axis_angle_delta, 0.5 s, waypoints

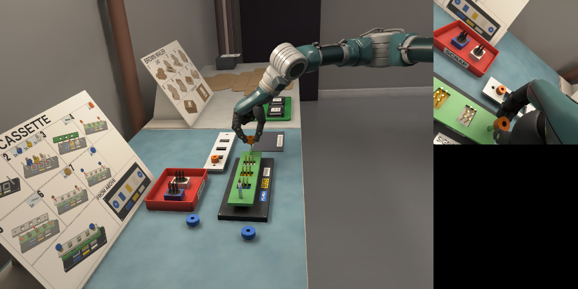R 600 -276 944, -1 0 -100, 100 -7 -1, 15, tips 15 30 125, 23 59 126, 6 61 126, -10 43 56, -22 42 51. Base. Camera 542 588 1325, 16 -90 -42, -99 -13 -9

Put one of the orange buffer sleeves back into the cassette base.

position: 0.0 0.0 -1.3; rotation: -0.35 -0.94 0.00 0.1; gripper: 0.0; thumb: 0.0 1.3 -0.3; index: -0.1 -0.5 -0.1; middle: 0.0 -0.8 -0.3; ring: 0.0 0.0 0.0; little: 0.0 0.0 0.0
base: 0.0 0.0 0.0
